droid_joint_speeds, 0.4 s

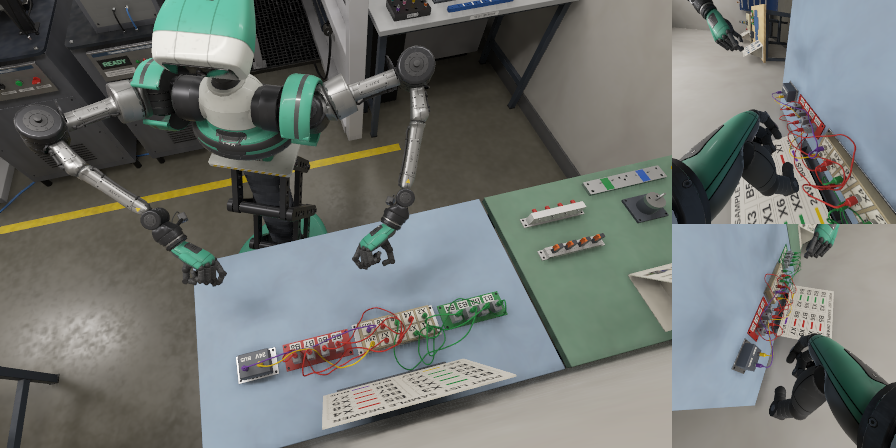R joints 112 38 -126 118 34 -17 13, 475 10 1084, 70 9 -71, -12 99 1, 24, tips 16 20 106, 16 75 108, 6 43 74, -10 40 66, -21 39 59. L joints 58 125 -92 124 -4 20 18, 324 463 1050, 67 28 -69, -38 93 1, 24, tips 16 -19 106, 16 -75 108, 6 -43 74, -10 -40 66, -22 -39 59. Torso joints 382. Base. Camera 705 451 2021, -46 -12 -88, -20 98 -3

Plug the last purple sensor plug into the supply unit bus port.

[0.00, 0.00, 0.00, 0.01, 0.00, 0.00, 0.00, 0.74, 0.000, 0.000, 0.000, 0.000, 0.000, 0.000, 0.000, 0.000, 0.000, 0.000, 0.000, 0.000, 0.000, 0.000, 0.000, 0.01, 0.04, -0.08, -0.23, -0.01, 0.34, -0.10, 0.74, 0.000, 0.000, 0.000, 0.000, 0.000, 0.000, 0.000, 0.000, 0.000, 0.000, 0.000, 0.000, 0.000, 0.000, 0.000, 0.000, 0.000, 0.000, 0.000]
